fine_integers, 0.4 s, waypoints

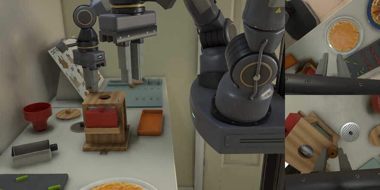R 504 16 1009, 0 0 -100, 75 -66 0, 24. L 341 350 1142, 0 0 -100, 64 77 0, 19. Base. Camera 288 909 1304, 5 -94 -34, -100 -4 -4
50409,1551,100877,28636,12863,42,2358,34061,34954,114189,-10592,-29552,-38,1889,0,0,0

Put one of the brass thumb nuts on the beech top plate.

50364,1566,100995,29516,10768,63,3858,34066,34876,114208,-10593,-29553,-53,1889,-34,31,-1
